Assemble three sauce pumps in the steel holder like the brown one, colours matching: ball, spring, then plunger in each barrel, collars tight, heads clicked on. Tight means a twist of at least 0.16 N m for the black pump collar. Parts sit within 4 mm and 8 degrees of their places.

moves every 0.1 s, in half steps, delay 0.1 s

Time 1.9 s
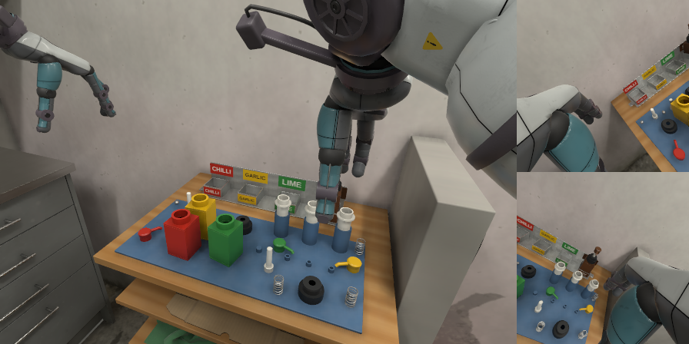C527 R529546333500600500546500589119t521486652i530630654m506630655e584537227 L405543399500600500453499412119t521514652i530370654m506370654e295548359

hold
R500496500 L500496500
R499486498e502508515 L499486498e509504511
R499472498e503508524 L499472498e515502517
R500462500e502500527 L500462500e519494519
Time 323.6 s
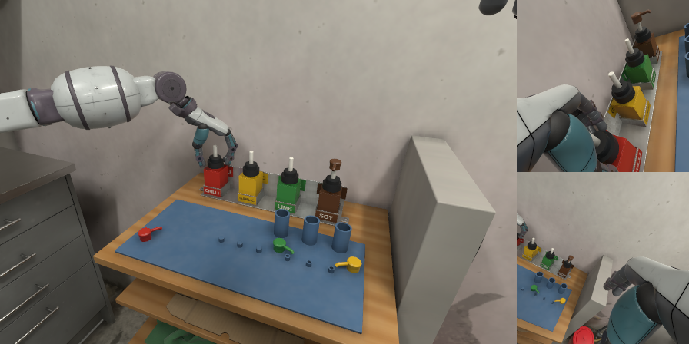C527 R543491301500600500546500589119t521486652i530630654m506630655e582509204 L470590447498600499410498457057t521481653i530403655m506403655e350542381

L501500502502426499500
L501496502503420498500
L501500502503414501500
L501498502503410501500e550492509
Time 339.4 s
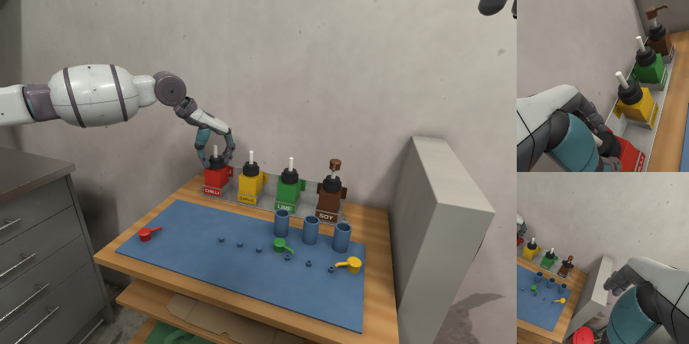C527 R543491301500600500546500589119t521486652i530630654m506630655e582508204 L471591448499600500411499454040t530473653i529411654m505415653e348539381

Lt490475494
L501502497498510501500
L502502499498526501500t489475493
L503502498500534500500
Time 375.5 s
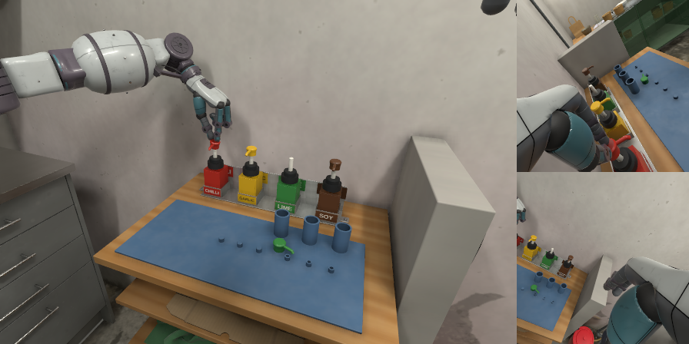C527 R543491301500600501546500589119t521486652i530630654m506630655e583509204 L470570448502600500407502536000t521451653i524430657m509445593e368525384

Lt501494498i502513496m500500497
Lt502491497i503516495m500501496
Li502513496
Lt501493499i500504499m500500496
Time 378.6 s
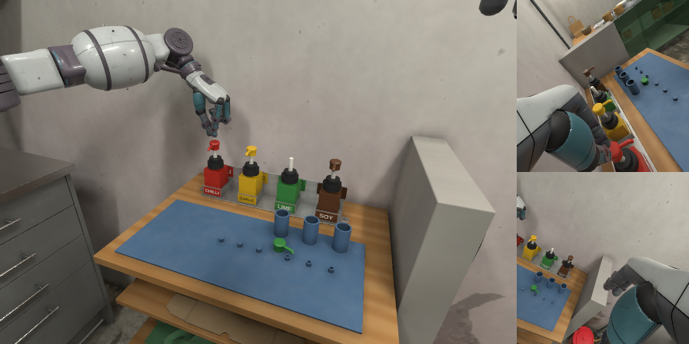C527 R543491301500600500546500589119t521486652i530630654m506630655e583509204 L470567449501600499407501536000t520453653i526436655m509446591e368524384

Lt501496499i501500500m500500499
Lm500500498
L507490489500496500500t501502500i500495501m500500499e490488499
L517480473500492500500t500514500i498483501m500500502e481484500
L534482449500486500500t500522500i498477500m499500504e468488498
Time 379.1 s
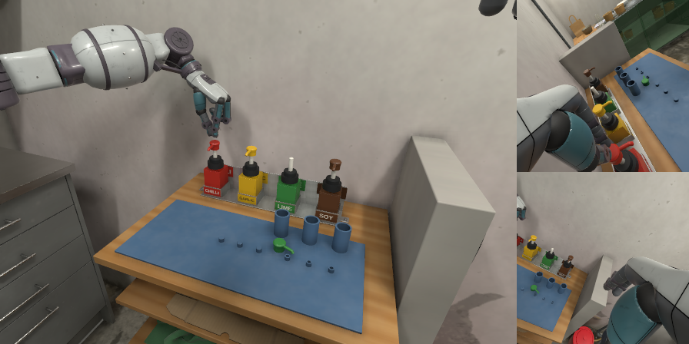C527 R543491301500600500546500589119t521486652i530630654m506630655e583509204 L471566447501600499406501534000t521453653i526435655m509446589e368523384

L547504427500480500500t500520500i497478499e461498498
L557514416500476500500e463498497
L558518415499476498500t500504500e470498497
L557528413499476498500i499499500e481498500
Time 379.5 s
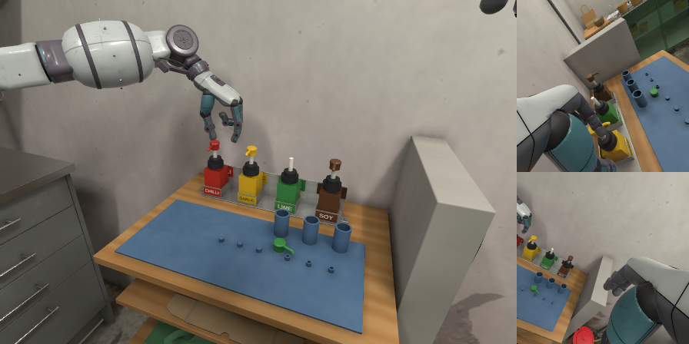C527 R543491301500600501546500589119t521486652i530630654m506630655e582508203 L481566432500600500402500520026t521474653i523410655m508446593e361521383

L557528416499476498500t501499500i499500500e485494498
L557530416500476500500
L557534416500478500500
L557538416502478499500
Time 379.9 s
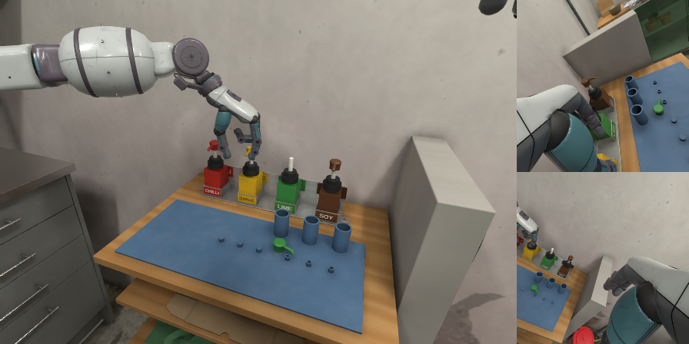C527 R543491301500600500546500589119t521486652i530630654m506630655e582508204 L492572415499600500400499503025t521474653i522410655m508446593e359520383

L556540419501476497500e522484501
L554544420499478498500
L552548424500478500500
L550558425500480500500
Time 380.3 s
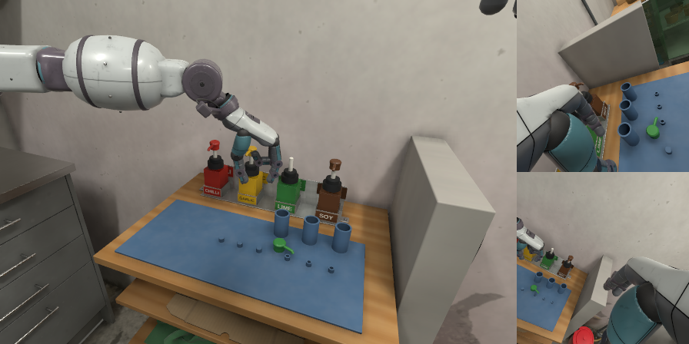C527 R543491301500600500546500589119t521486652i530630654m506630655e582508204 L504581398499600500401499486025t521473653i522410655m508446593e363517383

L548560429500480500500
L542568435500482500500e548514501
L538572444500484500500t500499500e549520500
L527570460502488499500e535530500
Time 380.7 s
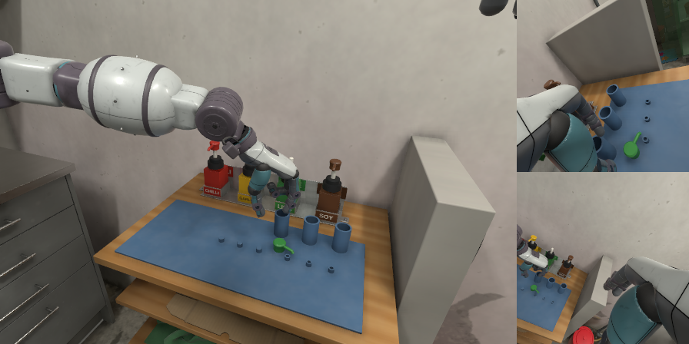C527 R543491301500600500546500589119t521486652i530630654m506630655e582508204 L513595383499600500404499472025t522473653i522410655m508446593e373519384

L515562479e519534500
L504542491500498500500e507524500
Le504510500
L500498500
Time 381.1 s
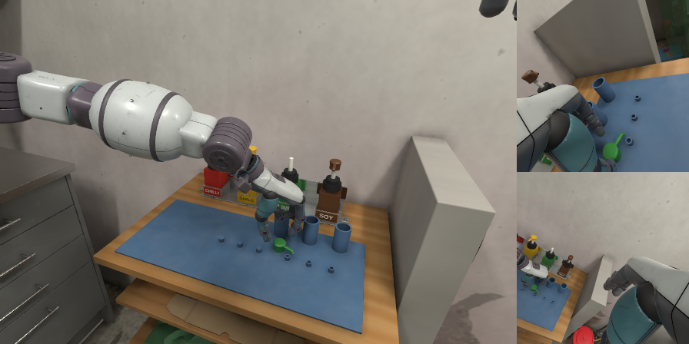C527 R543491301500600500546500589119t521486652i530630654m506630655e583509204 L516605379499600500405499468024t522473653i522410655m508446593e379525384

hold
hold
hold
L501518502
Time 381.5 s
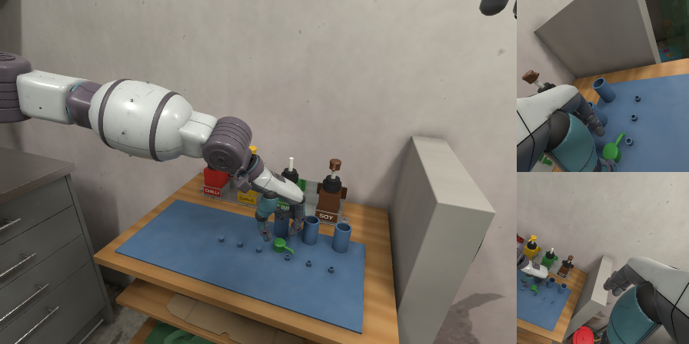C527 R543491301500600500546500589119t521486652i530630654m506630655e582508204 L516605379499600500405499468024t522473653i522410655m508446593e379525384

L502536499
L502542499
L501530502
L500518500
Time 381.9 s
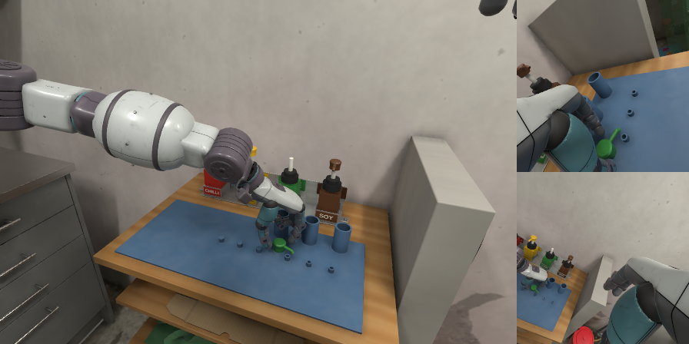C527 R543491301500600500546500589119t521486652i530630654m506630655e582508204 L516612379499600500405499468024t522473653i522410655m508446593e380529383

Le500498500
hold
hold
Lt500499500i500503500
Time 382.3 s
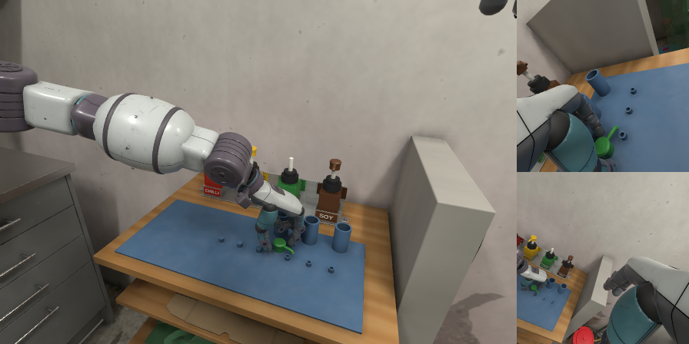C527 R543491301500600500546500589119t521486652i530630654m506630655e582508204 L516613379499600500405499468024t522473653i522410655m508446593e380529383

Lt500496500i501506500
hold
Lt500496500i501507500
Lt499497500i500506500
Lt499497500i500506500
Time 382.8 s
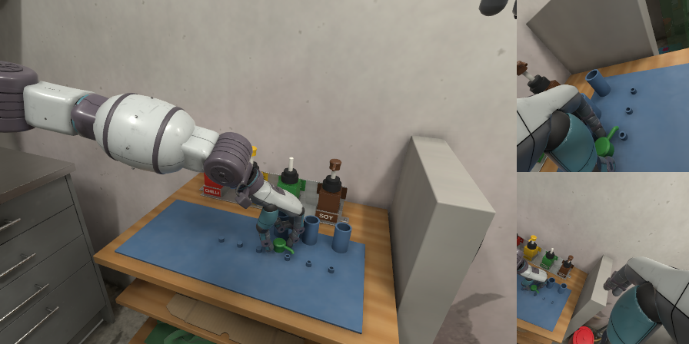C527 R543491301500600500546500589119t521486652i530630654m506630655e582508204 L516613379499600500405499468017t522468653i523416656m508446593e380529383

Lt500497500i501507499
Lt500496500i501507499
Lt500499500i500504499
Lt501496499i501506499m500500498
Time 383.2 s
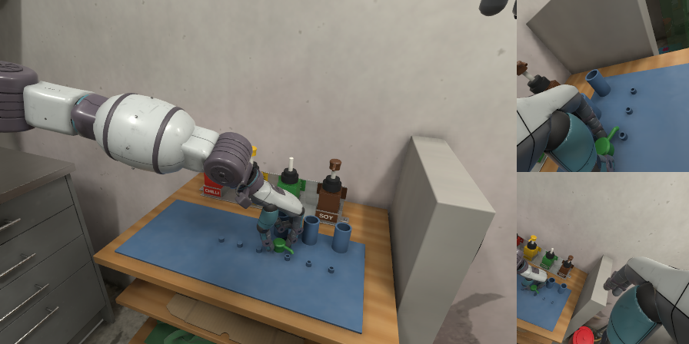C527 R543491301500600500546500589119t521486652i530630654m506630655e582508204 L516613379499600500405499468013t521467653i524420655m508446593e380529383

Lt501492498i501509497m501501496
Lt501491498i501510497
Lt501490498i501511497m500500496
Lt501491498i501509498m500500496
Lt501494499i501506499m500500496
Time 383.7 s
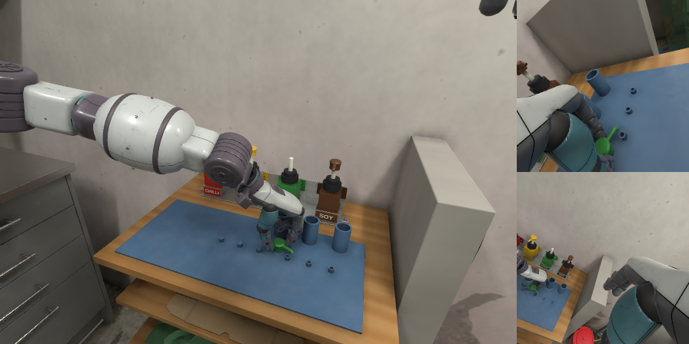C527 R543491301500600500546500589119t521486652i530630654m506630655e582508204 L516613379499600500405499468012t521466653i523422655m509447589e380529383

Lt501495499i501505499m500500496
hold
L500498500t500495499m500499498
L500478500
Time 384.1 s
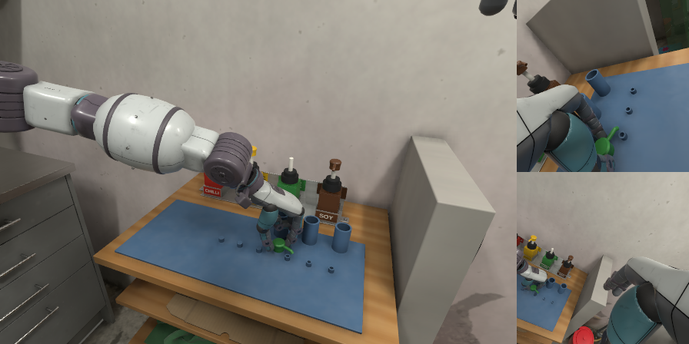C527 R543491301500600500546500589119t521486652i530630654m506630655e582508204 L516613379499600500405499468012t522467653i524421655m509446584e380529383

L502454503
L504430514502498499500e496458500
L506416525500496500500e500450500
L509410541500494500500m500500501e502452499
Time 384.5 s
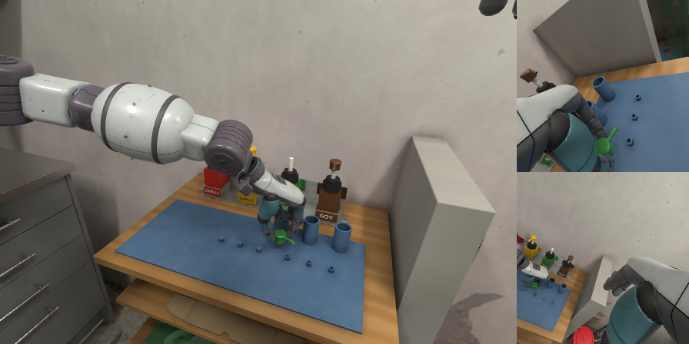C527 R543491301500600500546500589119t521486652i530630654m506630655e582508204 L516605380499600500405499468013t521467653i524421655m509446583e379525384

L513416555500492500500e508460498
L515422566500492500500e510464496
L516430572500490500500e514470496
L517436578500490500500e518476496
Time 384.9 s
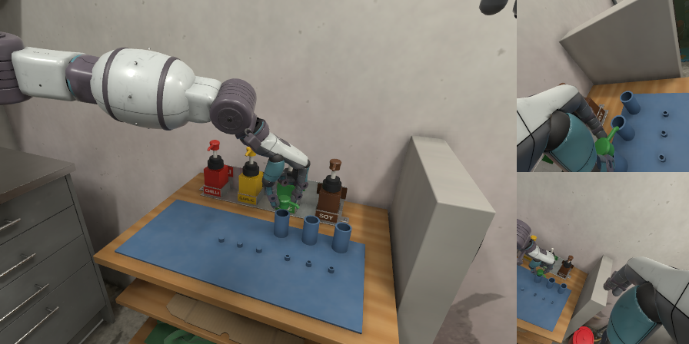C527 R543491301500600500546500589119t521486652i530630654m506630655e583508204 L519587391499600500407500463013t521467653i524421655m509446584e380516383

L519440582502490499500e523480495
L518448587502488499500t501494499i501506499m500500499e530484496
L519456589502488499500t501493499i501507499m500499498e532488495
L520464586502488499500t501492498i501508498m500499497e536494494
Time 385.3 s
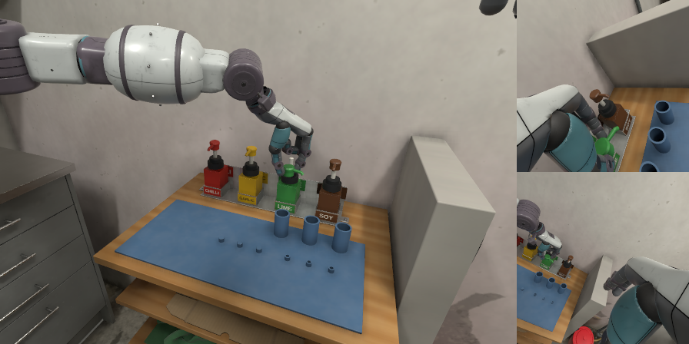C527 R543491301500600500546500589119t521486652i530630654m506630655e582508204 L523574408499600500410500456013t521467653i524421655m509446584e385512382

L517476578502488499500t501491498i501509497m500499497e534498494
L512498558502492499500i501510497m500500497e526508496
L507514535502496499500t501490498i501510497m500500498e515510498
L502516515502498499500
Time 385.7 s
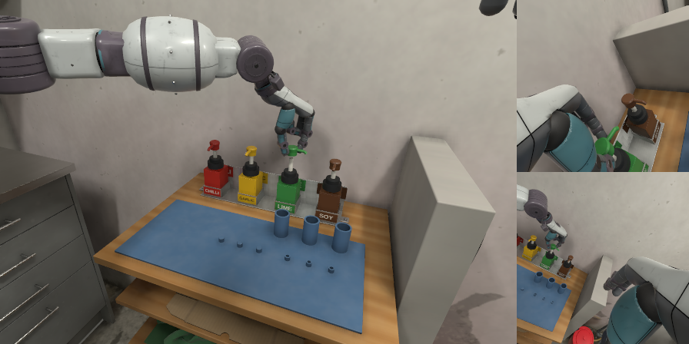C527 R543491301500600500546500589119t521486652i530630654m506630655e583508204 L526569424500600500414500449013t521466653i524422655m509444580e392512381

Lt501493499i501507499
Lt501496499i501505499m500500501
L500500500m500500502
Lm500501503
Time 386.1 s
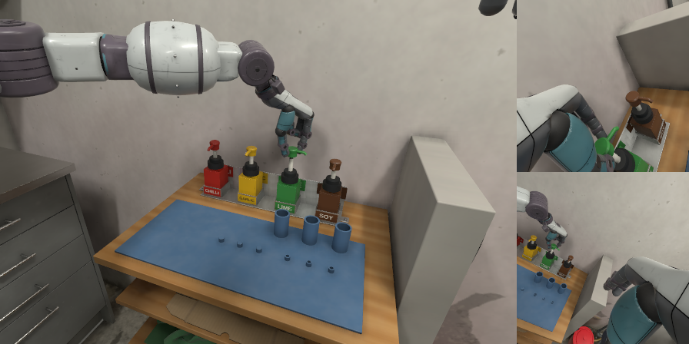C527 R543491301500600500546500589119t521486652i530630654m506630655e582509204 L527571426500600500414501449013t521466653i523421655m509445579e393512381

L501502502t500495499m500501503
L499506503500502500500
L498508504
L498512501
